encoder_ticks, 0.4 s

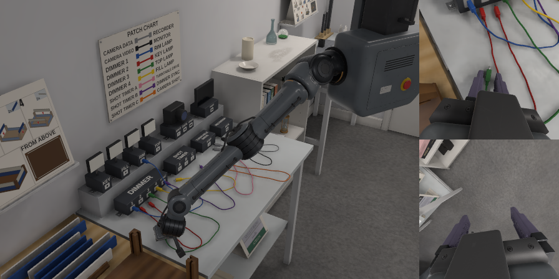R joints 83 69 -102 88 -71 -2 109, 448 -490 176, 0 0 -100, 0 -100 0, 94. L joints -26 60 -5 22 -34 56 25, 117 783 20, 64 -9 -77, -14 -99 0, 27. Torso joints 538. Base. Camera -1008 1194 1126, 76 -40 -51, -47 -88 0
2993,2835,883,3051,1240,2026,3288,94,1750,2732,1991,2297,1659,2683,2331,27,538,0,0,2048

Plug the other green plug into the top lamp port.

2993,2835,883,3051,1240,2027,3288,94,1751,2732,1988,2296,1661,2684,2334,0,538,0,0,2048
